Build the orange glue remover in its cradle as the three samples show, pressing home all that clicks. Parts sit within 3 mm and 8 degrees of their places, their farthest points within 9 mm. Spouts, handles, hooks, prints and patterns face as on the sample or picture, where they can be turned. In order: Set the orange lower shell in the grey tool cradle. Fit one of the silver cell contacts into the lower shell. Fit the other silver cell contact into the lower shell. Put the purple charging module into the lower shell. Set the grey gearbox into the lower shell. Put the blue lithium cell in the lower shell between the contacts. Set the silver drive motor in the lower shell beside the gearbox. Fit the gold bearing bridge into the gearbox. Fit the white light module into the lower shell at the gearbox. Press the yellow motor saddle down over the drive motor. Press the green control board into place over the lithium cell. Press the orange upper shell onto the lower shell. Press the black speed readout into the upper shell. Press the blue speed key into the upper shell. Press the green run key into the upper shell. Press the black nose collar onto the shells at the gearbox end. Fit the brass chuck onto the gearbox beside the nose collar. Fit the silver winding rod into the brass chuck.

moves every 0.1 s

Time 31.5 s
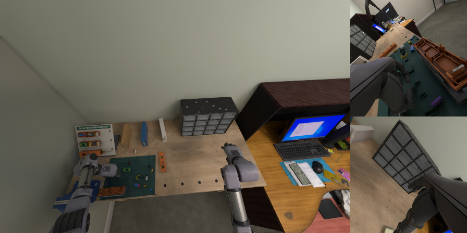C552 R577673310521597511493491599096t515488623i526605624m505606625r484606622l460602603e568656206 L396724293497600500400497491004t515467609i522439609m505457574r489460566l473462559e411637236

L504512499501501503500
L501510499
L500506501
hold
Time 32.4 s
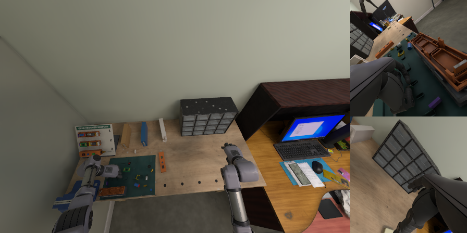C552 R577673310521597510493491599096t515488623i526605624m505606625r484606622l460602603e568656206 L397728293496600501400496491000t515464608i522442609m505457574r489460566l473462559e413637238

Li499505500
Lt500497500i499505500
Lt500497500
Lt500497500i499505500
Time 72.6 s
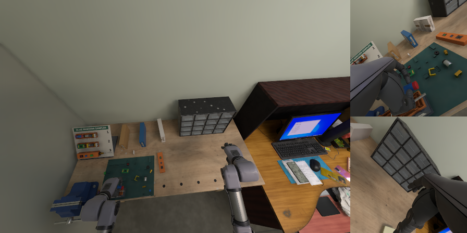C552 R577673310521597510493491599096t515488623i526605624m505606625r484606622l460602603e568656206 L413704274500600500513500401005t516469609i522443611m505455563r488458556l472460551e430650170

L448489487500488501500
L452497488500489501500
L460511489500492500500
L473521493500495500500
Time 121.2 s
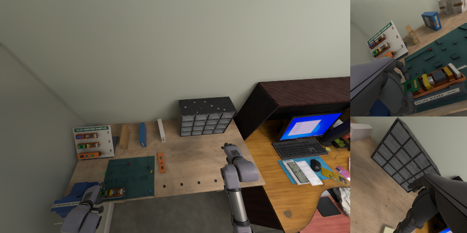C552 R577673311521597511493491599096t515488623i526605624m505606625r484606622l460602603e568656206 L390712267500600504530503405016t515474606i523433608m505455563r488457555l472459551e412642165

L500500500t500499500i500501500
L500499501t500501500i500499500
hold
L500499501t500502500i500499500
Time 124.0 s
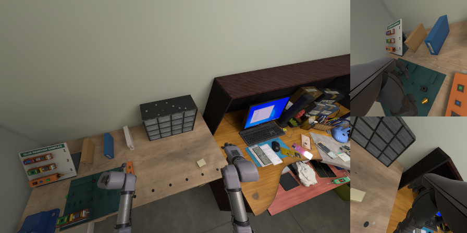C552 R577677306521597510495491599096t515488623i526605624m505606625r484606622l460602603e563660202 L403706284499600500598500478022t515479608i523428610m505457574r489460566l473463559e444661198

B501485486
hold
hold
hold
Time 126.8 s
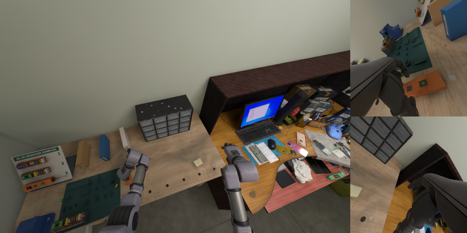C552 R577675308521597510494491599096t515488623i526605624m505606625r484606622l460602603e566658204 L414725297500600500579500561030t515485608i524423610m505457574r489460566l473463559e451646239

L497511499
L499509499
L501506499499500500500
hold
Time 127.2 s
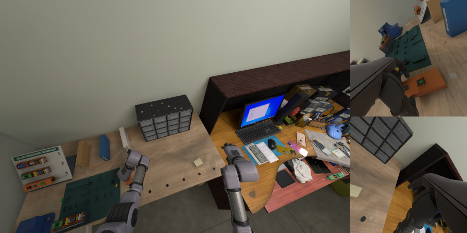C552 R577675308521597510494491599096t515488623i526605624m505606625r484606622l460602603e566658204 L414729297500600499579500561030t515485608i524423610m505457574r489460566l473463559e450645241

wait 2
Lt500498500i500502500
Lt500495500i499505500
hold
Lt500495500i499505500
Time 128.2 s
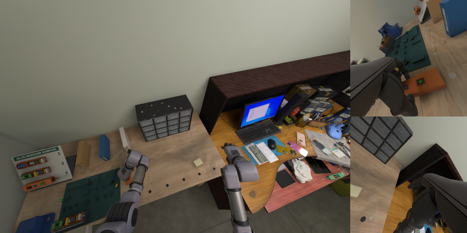C552 R577675308521597510494491599096t515488623i526605624m505606625r484606622l460602603e566658204 L414728297500600499579500561021t515479608i523430610m505456574r489460565l473463559e450645241

Lt502484495i499515492l500500497
Li499515493m500500497r500500497
Lt502483495i499516493m500500497r500500497l500500498
Lm500500497l500500498
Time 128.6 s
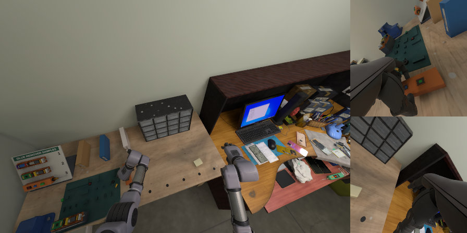C552 R577675308521597510494491599096t515488623i526605624m505606625r484606622l460602603e566658204 L414728297500600499579500561020t515478608i523430609m505456570r489460561l473463556e450645241

Lm500500497r500500497l500500498
Li499517493m500500497l500500498
L500498500m500500497r500499497l500499498
L499494500
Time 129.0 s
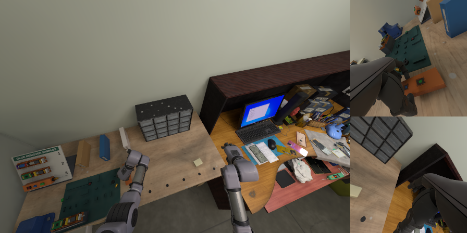C552 R577675308521597510494491599096t515488623i526605624m505606625r484606622l460602603e566658204 L414728297500600499579500561020t515478609i523430610m505456566r488459558l473462553e450645241

L497487499500503500500m500500497r500499498l500499498
L494481497500508500500
L488479491500518500500
L483477488500528501500m500499499r500499499l500499499
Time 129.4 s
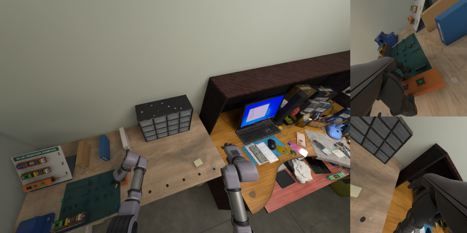C552 R581674309521597510493491599096t515488623i526605624m505606625r484606622l460602603e571657205 L414719294500600499589500545020t515478609i523430610m505456563r488459557l473461552e455650232

L480478485500534502500
L479478486500538502500
L478478485501539502500
L479478485501537501500
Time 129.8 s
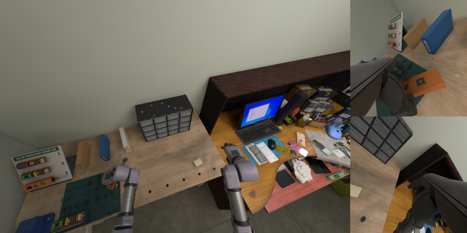C552 R577675308521597510494491599096t515488623i526605624m505606625r484606622l460602603e566658204 L401710288498600501599502490020t515478609i523430610m505455563r488458556l472461551e447657208

L481480487500531501500
L483482489500523501500
L490489494501512500500
L497497498
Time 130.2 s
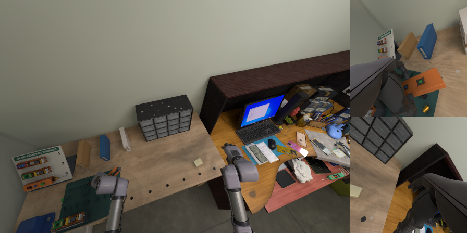C552 R577675308521597510494491599096t515488623i526605624m505606625r484606622l460602603e566657204 L395704284498600502592503462020t515478609i523430610m505455563r488458556l472461551e438658194

hold
L500500500500500500500
L500500500
B499501501
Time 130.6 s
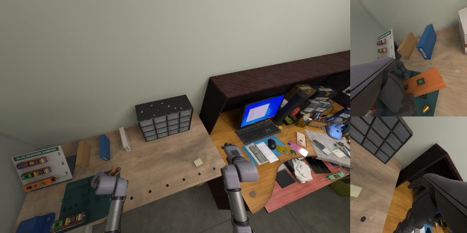C552 R577675308521597510494491599096t515488623i526605624m505606625r484606622l460602603e566658204 L395704284498600502592503462020t515478609i523430610m505455563r488458556l472461551e438658194

B496507511
B491516528
B485525545
B482531554
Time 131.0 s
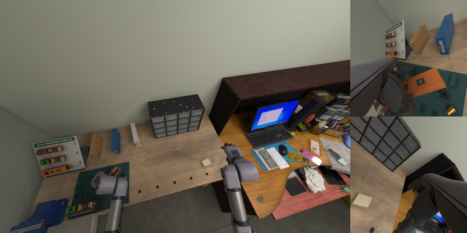C552 R574672311521597511490491599096t515488623i526605624m505606625r484606622l460602603e569655206 L393702281498600502594503465020t515478609i523430610m505455563r488458556l472461551e441655195

B482530553
B486524543
B491515526
hold
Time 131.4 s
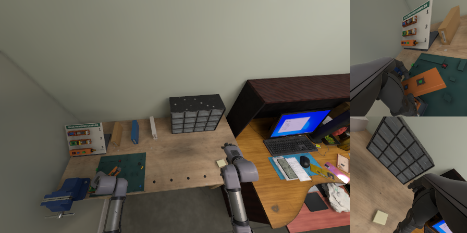C551 R576675307521597510493491599096t515488623i526605624m505606625r484606622l460602603e567658203 L394704281498600502593503463020t515478609i523430610m505455563r488458556l472461551e439658192

hold
hold
hold
hold
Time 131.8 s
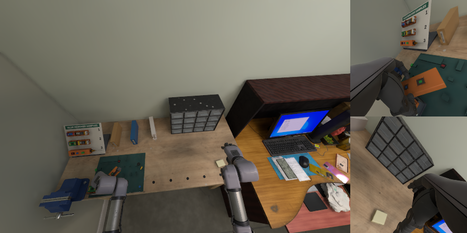C552 R576674310521597510494491599096t515488623i526605624m505606625r484606622l460602603e566657206 L394703286498600502593503462020t515478609i523430610m505455563r488458556l472461551e438657196

hold
L492500494500510500500
L484501488500521500500
L479501484501530501500
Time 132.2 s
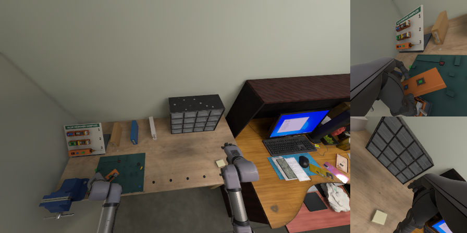C552 R576674310521597510493491599096t515488623i526605624m505606625r484606622l460602603e566657206 L390704283498600502582503443020t515478609i523430610m505455563r488458556l472461551e432656190

L479500485501536501500
L479500485501537500500
L479501485501536500500
L483506488501527500500
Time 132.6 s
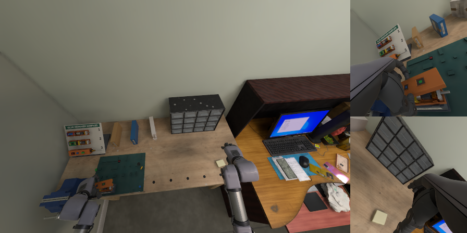C551 R576675307521597510493491599096t515488623i526605624m505606625r484606622l460602603e568658203 L382705272498600504543504410020t515478609i523430610m505455563r488458556l472461551e409646170

L489510492501516499500
L495507496501508499500
hold
hold
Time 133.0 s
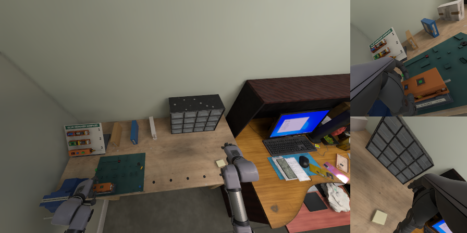C551 R577675308521597510493491599096t515488623i526605624m505606625r484606622l460602603e567658203 L380708271500600505534505406020t515478609i523430610m505455563r488458556l472461551e403641167

L500500500500500500500
hold
L499501501496500500500
L500502501493500500500
L500503502
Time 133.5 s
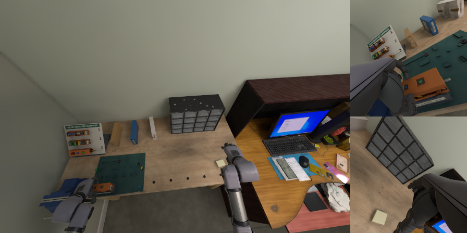C551 R577675308521597511493491599096t515488623i526605624m505606625r484606622l460602603e567658203 L380708271500600500533500406020t515478609i523430610m505455563r488458556l472461551e403642169

L501505500
L500505499
L500505500
L500505501t504483494r500499500l500499500
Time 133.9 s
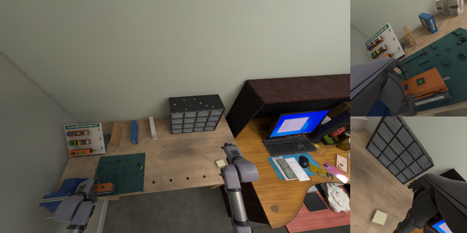C552 R576674310521597510493491599096t515488623i526605624m505606625r484606622l460602603e566657206 L379710275500600499533499405020t514478609i523430610m505455563r488458556l472461551e403643174

L500505500
L500505500
L500505500
L500504500
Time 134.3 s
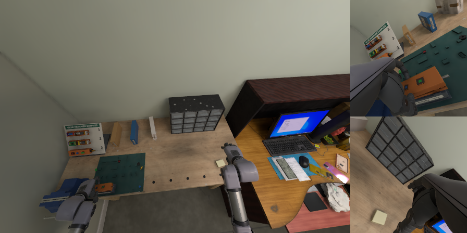C551 R577675307521597510493491599096t515488623i526605624m505606625r484606622l460602603e567658203 L380712271500600499533499406021t515478608i523430610m505455563r488457556l472460551e406644171

L500504499
hold
hold
L501504499
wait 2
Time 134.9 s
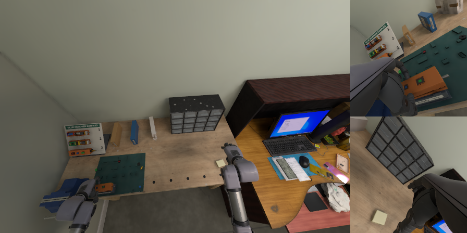C551 R577675308521597510493491599096t515488623i526605624m505606625r484606622l460602603e567658203 L380713271499600499533499406021t515478608i523430610m505455563r488457556l472460551e406645171

L501505499
L501505498
hold
hold
L501505498
L501506498
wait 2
L501502499
L500498500
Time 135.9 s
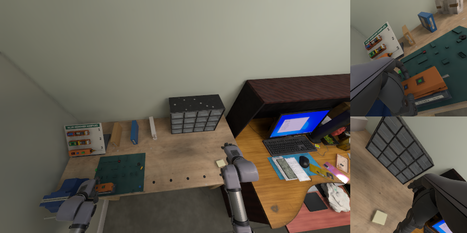C551 R577675308521597511493491599096t515488623i526605624m505606625r484606622l460602603e567658203 L380713271499600499533500406021t515478608i523430610m505455563r488457556l472460551e406645171

L500498500499499500500
L500499499500498501500
L500501499500498500500
L500502499
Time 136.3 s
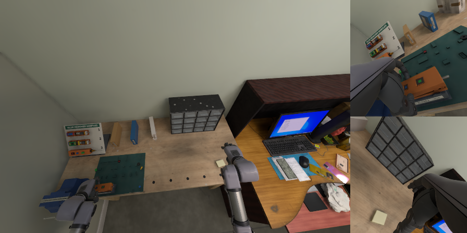C552 R576674310521597510493491599096t515488623i526605624m505606625r484606622l460602603e566657206 L379712275500600499534499406020t514478608i523430610m505455563r488457556l472460551e404644175

L500501499
L501502499
hold
hold
L501504497
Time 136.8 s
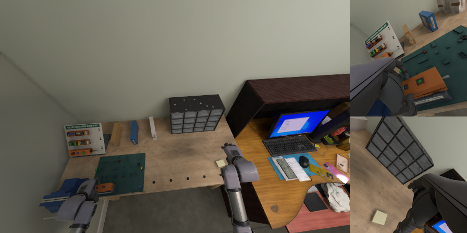C551 R577675308521597511493491599096t515488623i526605624m505606625r484606622l460602603e567658203 L380712271500600499535499406020t514478608i523430610m505455563r488457556l472460551e406645171

L501506497
L501506497
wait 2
L502508496
L502509495
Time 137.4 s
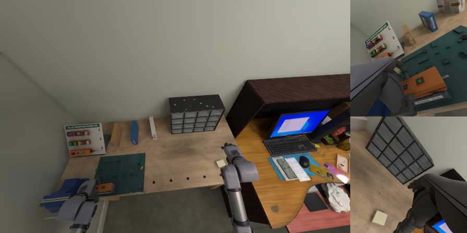C551 R576675308521597511493491599096t515488623i526605624m505606625r484606622l460602603e567658203 L380713271499600499535500406021t514478608i523430610m505455563r488457556l472460551e407645171

L502509495
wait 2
L502508496
L502510495t504482495i498518492
hold
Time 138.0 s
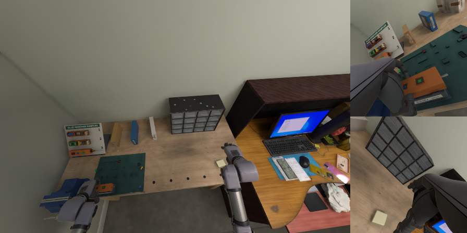C551 R576675308521597511493491599096t515488623i526605624m505606625r484606622l460602603e567658203 L380714270499600500535500406021t514478607i523430609m505455563r488457556l472460551e407645170

Lt503482495
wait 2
L501504498t501491498i499510497
L500500500t501500500i500501500
L500499500t500501500i500499500
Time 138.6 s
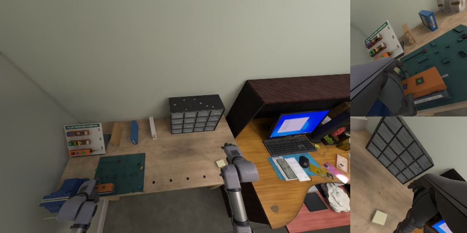C551 R577675308521597510493491599096t515488623i526605624m505606625r484606622l460602603e567658203 L380714270500600499535499406021t514478608i523429609m505455563r488457556l472460551e407645171

hold
Lt500501500i500499500
L500499501t500502500i500499500
L500493501t500504500i500497500
L500486500t500504500
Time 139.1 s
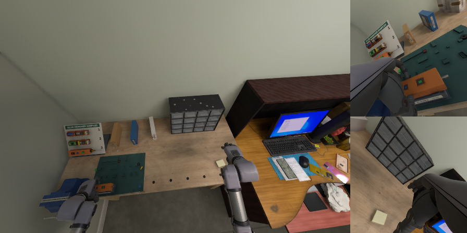C552 R576674310521597510493491599096t515488623i526605624m505606625r484606622l460602603e566657206 L379711275500600499534499406025t514481608i523427609m505455563r488457556l472460551e404644175

L499484499t500502500m500501503r500501502l500501502
L500484500t501500500i500499500m500501506r500502506l501502505
L500490500m500500506r500503507l501502506
Lm500500506r500502506l500501505
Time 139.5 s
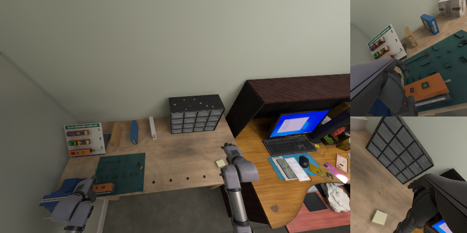C551 R577675308521597510493491599096t515488623i526605624m505606625r484606622l460602603e567658203 L380706270499600499535499406028t515483608i524425609m505456568r489459561l473462556e402642169

Lm500500506r500501504l500501503
Lt501500501r500500503l500500502
L500500501
Ll500500501
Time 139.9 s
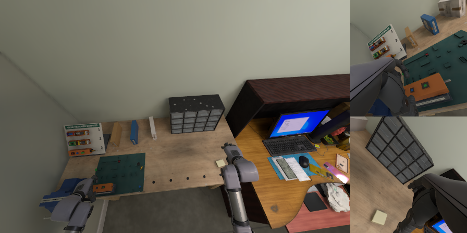C551 R577675308521597510493491599096t515488623i526605624m505606625r484606622l460602603e567658203 L380706271500600499535499406028t516483608i524425609m505456574r489460566l473462559e402642169

L502502508t500495500i500503500
L505506521499502500500t500494500i500505500
L509510537498504500500
L512513550497506500500t500499500i500501500
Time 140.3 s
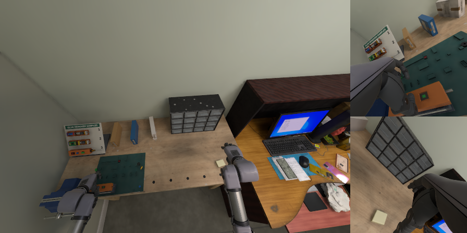C551 R577675307521597510493491599096t515488623i526605624m505606625r484606622l460602603e567658203 L382708279500600497532497405020t516478609i523429609m505456574r489460566l473462559e408648179

L514515558497507500500t500494498i499506498m500500498r500500498l500500498
L515515560497508500500t500501500i500502500m500500501r500500501l500500501
L515517558496508500500t500499500i500503500m500500501r500500501l500500501
L514520555497507500500t500493498i499507498m500500498r500500498l500500498
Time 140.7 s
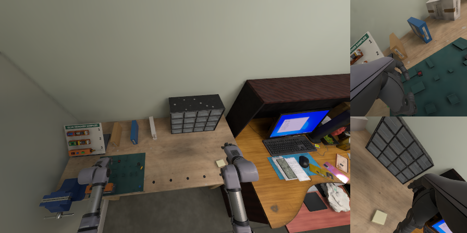C551 R577675307521597511493491599096t515488623i526605624m505606625r484606622l460602603e567658203 L388716305500600491521492403017t516476608i523432609m505456574r489460566l473462560e420652210

L510524541498505500500t500501500i500499501m500500501r500500499l500500499
L504527520m500500501r500500501l500500501
L501523505500501501500r500500502l500500502
L500512499l500500501
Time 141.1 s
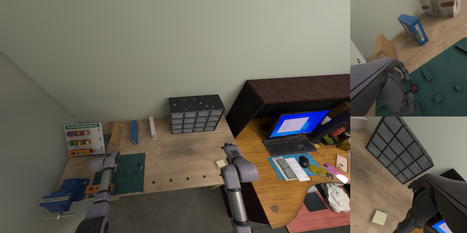C552 R576674310521597510493491599096t515488623i526605624m505606625r484606622l460602603e566657206 L391725320499599489515489402018t516476608i523431610m505456574r489460566l473462560e424647232

Li500499500
hold
hold
L499505502
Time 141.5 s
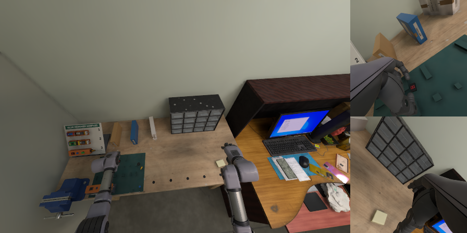C551 R577675307521597510493491599096t515488623i526605624m505606625r484606622l460602603e567658203 L391727316499599490516490402019t516477608i523431610m505456575r489460566l473462560e425648228

L498511504
L499511503
L500509500
L500506499
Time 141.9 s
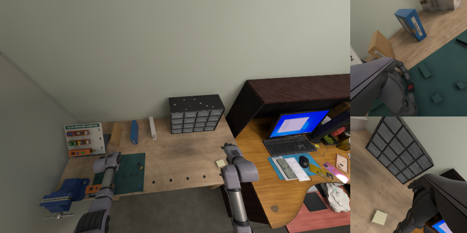C551 R577675307521597510493491599096t515488623i526605624m505606625r484606622l460602603e567658203 L391731317499599490516490402019t516477608i523431609m505456575r489460566l473462560e426646233

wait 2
Lt500499500
Lt500498500i500501500
Lt500495500i500504500
hold
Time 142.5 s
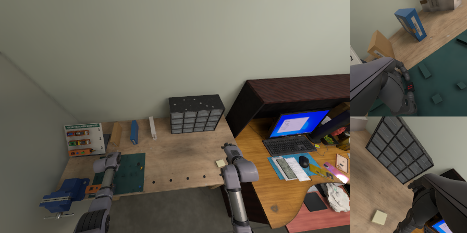C551 R577675308521597510493491599096t515488623i526605624m505606625r484606622l460602603e567658203 L391732317499599490516490402014t516474608i523434609m505456575r489460566l473462560e426646233

Li500504500
Li500504500
Lt500499500i500504500
Lt500498500i500504500
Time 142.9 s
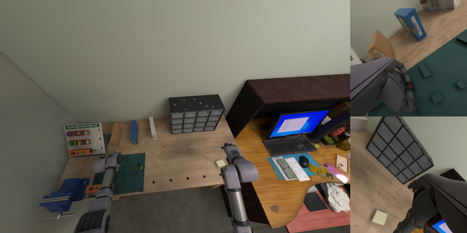C551 R577675308521597510493491599096t515488623i526605624m505606625r484606622l460602603e567658203 L391732317499599490516490402009t516472608i522439609m505456575r489460566l473462560e426646233

Lt500497500i500504501
Lt500496500i500504501
Lt500499500i500501500
Lt501496498i500503497m500500498r500500498l500500498
Lm500500497r500500497
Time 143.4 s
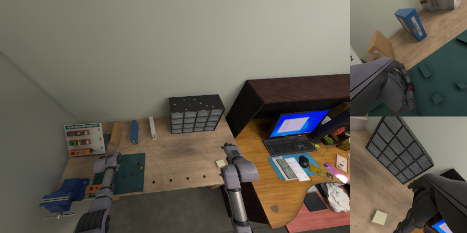C551 R577675308521597511493491599096t515488623i526605624m505606625r484606622l460602603e567658203 L391732317499599490516490402007t516470608i522440610m505456574r489460566l473462559e426646233

Lt500495499i499505498m500500497r500500497l500500497
Lt500494499m500500497r500500497
Li499506498m500500497r500499498l500499498
Lt501493498i500507497m500500497r500499498l500499498
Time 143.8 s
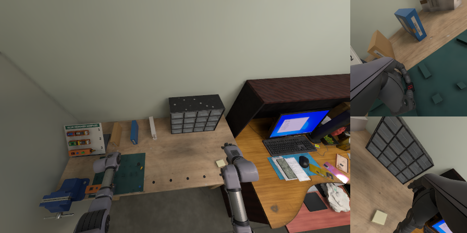C551 R577675308521597510493491599096t515488623i526605624m505606625r484606622l460602603e567658203 L391732317499599490516490402007t515470609i522440610m505456570r489460562l473462556e426646233

L500498500
L500494500t501492497i499508496m500500498r500499498l500500498
L499484498500502500500
L497475494500505499500t502490496i500509495m500500498r500500498l500499499
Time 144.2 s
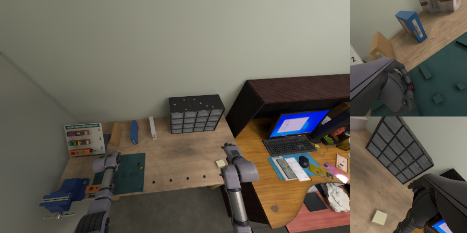C552 R576674310521597510493491599096t515488623i526605624m505606625r484606622l460602603e566657206 L390727321499599490514490401007t515470609i522441610m505456567r488458560l473462554e424646234

L490472479502516499500
L484474463503529499500t502489495i499510494m500499498r500500498l500499499
L480479453503540498500
L480482453504546497500t502487494i499511493m500499498r500499498l500500498
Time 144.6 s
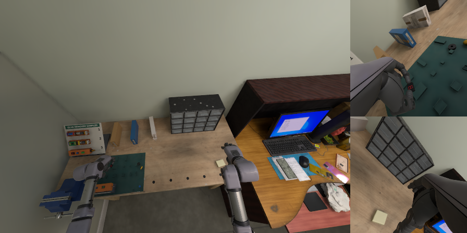C551 R577675307521597510493491599096t515488623i526605624m505606625r484606622l460602603e567658203 L385717303496600494475493403007t515470609i522441610m505455565r488458558l472460553e410648212

L480483454504548496500
L479484453503547495500
L478484452502545495500
L479485454501540495500
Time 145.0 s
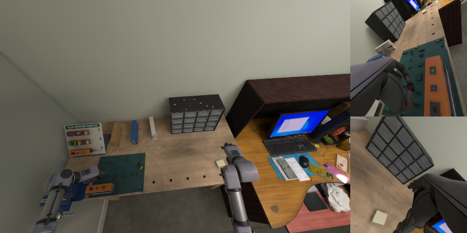C551 R577675308521597510493491599096t515488623i526605624m505606625r484606622l460602603e567658203 L376710282499600501418500442007t514470609i522441610m505455564r488458557l472461551e391637203

L483493463500529496500
L487500474500518497500
L494503487
L498501496499502499500t504487494m500500499r500499499l500499499
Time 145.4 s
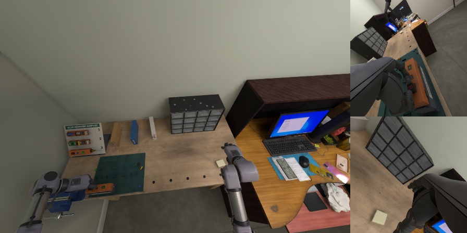C551 R577675307521597510493491599096t515488623i526605624m505606625r484606622l460602603e567658203 L371709271503600501405504469007t514470609i522441609m505455564r488458557l472461551e387633204

hold
hold
hold
hold
